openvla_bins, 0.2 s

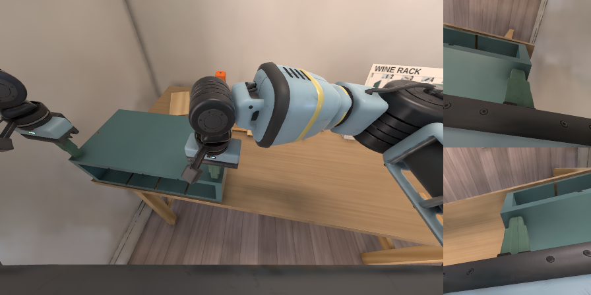R -17 68 393, -1 64 77, -98 -14 10, 0. L -432 15 438, 0 63 77, -98 -14 11, 0. Base. Head 0 50. Camera 492, 0 -64 -76

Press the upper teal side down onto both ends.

128 128 128 128 128 128 0 128 129 129 128 128 128 0 128 128 128 128 128
